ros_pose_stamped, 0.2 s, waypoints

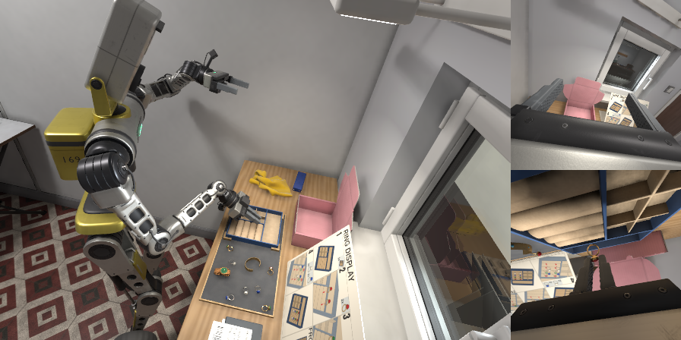R 521 -89 79, 77 -32 -55, 38 93 -1, 12. L 448 148 530, 85 -52 -7, -51 -85 14, 110. Base. Camera 253 -822 903, 24 77 -60, 97 -21 12
right_pose: {position: {x: 0.5212, y: -0.0893, z: 0.0791}, orientation: {x: 0.166, y: 0.863, z: -0.095, w: 0.467}}
right_gripper: {position: 0.0120}
left_pose: {position: {x: 0.4484, y: 0.1484, z: 0.5305}, orientation: {x: 0.716, y: -0.151, z: 0.642, w: 0.230}}
left_gripper: {position: 0.1100}
base: {forward: 0.0000, left: 0.0000, turn_left: 0.000}

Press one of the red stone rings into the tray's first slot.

right_pose: {position: {x: 0.5212, y: -0.0895, z: 0.0786}, orientation: {x: 0.166, y: 0.864, z: -0.095, w: 0.466}}
right_gripper: {position: 0.0001}
left_pose: {position: {x: 0.4484, y: 0.1484, z: 0.5301}, orientation: {x: 0.716, y: -0.151, z: 0.642, w: 0.230}}
base: {forward: -0.0002, left: 0.0000, turn_left: 0.000}
